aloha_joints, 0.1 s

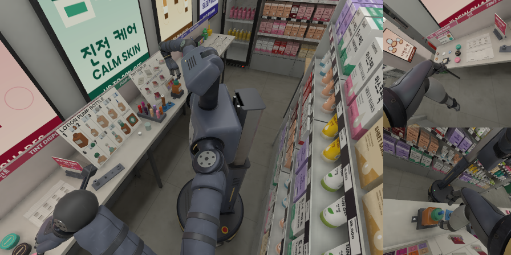R joints -6 108 -39 50 -42 108 5, 194 -708 996, -1 1 -100, -53 85 1, 51, tips 15 14 125, 24 79 125, 7 79 126, -10 40 66, -21 39 59. L joints 73 75 -33 112 81 -98 29, 466 393 1184, 0 0 -100, -100 0 0, 96, tips 15 12 123, 21 -106 124, 4 -106 125, -13 -107 122, -28 -104 102. Torso joints 690. Base. Camera 143 551 1731, -3 -69 -72, -100 7 -3
[1.276, 1.317, -0.571, 1.950, 1.406, -1.714, 0.512, 1.00, 0.015, 0.012, 0.123, 0.021, -0.106, 0.124, 0.004, -0.106, 0.125, -0.013, -0.107, 0.122, -0.028, -0.104, 0.102, -0.112, 1.884, -0.673, 0.877, -0.734, 1.893, 0.088, 0.53, 0.015, 0.014, 0.125, 0.024, 0.079, 0.125, 0.007, 0.079, 0.126, -0.010, 0.040, 0.066, -0.021, 0.039, 0.059, 0.690, 0.000, 0.000, 0.000]

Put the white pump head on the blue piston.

[1.275, 1.317, -0.572, 1.949, 1.406, -1.712, 0.511, 1.00, 0.015, 0.012, 0.123, 0.021, -0.106, 0.124, 0.004, -0.106, 0.125, -0.013, -0.107, 0.122, -0.028, -0.104, 0.102, -0.121, 1.905, -0.659, 0.935, -0.806, 1.872, -0.017, 0.43, 0.015, 0.019, 0.125, 0.024, 0.074, 0.125, 0.007, 0.074, 0.126, -0.010, 0.040, 0.066, -0.021, 0.039, 0.059, 0.690, 0.000, 0.000, 0.000]
